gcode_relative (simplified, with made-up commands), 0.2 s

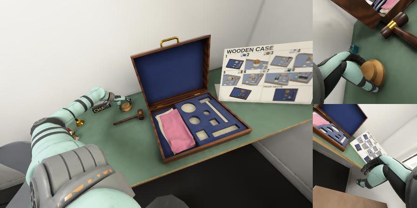R 481 -290 202, 19 16 -97, 74 62 25, 22, tips 13 22 105, 18 57 105, 4 57 105. L 348 673 24, 8 4 -100, -97 24 -7, 65, tips 12 5 104, 18 -73 106, 4 -73 105. Base. Head 46 33. Camera 183 65 509, 43 60 -67, 70 -69 -18

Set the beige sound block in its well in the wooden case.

T1 G91 G1 X0.0 Y0.0 Z0.0 A0.0 B0.0 C0.0 S21.8
T2 G91 G1 X0.0 Y0.0 Z0.0 A0.0 B0.0 C0.0 S30.7
T2 M100 (thumb) 1.0 -21.4 -1.4
T2 M100 (index) 0.0 13.7 -1.4
T2 M100 (middle) 0.0 7.5 -1.4
